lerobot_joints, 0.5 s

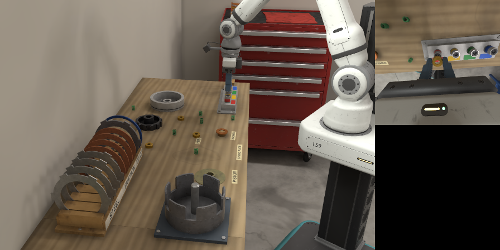R joints 83 20 119 0 40 -26, 111 -440 94, 0 -1 -100, -85 -53 0, 24. Torso joints 502. Base. Camera 1360 407 666, -69 -58 -44, -64 76 0
{"j1.pos": 83.4, "j2.pos": 20.2, "j3.pos": 119.4, "j4.pos": 0.1, "j5.pos": 39.9, "j6.pos": -25.8, "grip.pos": 22, "t1.pos": 502.1, "forward.pos": 0.0, "left.pos": 0.0, "turn_left.pos": 0.0}

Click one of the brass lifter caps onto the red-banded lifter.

{"j1.pos": 83.4, "j2.pos": 23.0, "j3.pos": 120.2, "j4.pos": 0.1, "j5.pos": 36.4, "j6.pos": -25.8, "grip.pos": 0, "t1.pos": 502.0, "forward.pos": 0.0, "left.pos": 0.0, "turn_left.pos": 0.0}
